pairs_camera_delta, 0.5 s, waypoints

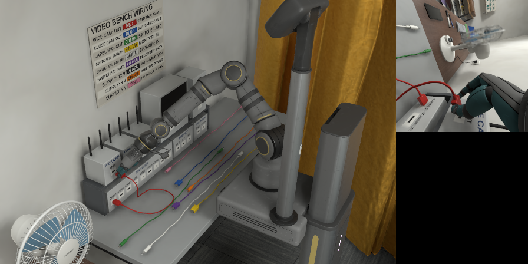R -270 149 1690, -48 61 63, -54 37 -76, 8, tips 11 23 105, 14 51 106, 6 38 52. Base. Camera 1174, 0 -85 -52

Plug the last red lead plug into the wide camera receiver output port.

position x=-8 y=-3 z=+6 rotation rx=+0.6 ry=-1.2 rz=+1.8 grip=-8 thumb thumb_x=+2 thumb_y=+13 thumb_z=-3 index index_x=+1 index_y=-12 index_z=-4 middle middle_x=+0 middle_y=+0 middle_z=+1 | base forward=+0 left=+0 turn_left=+0.0
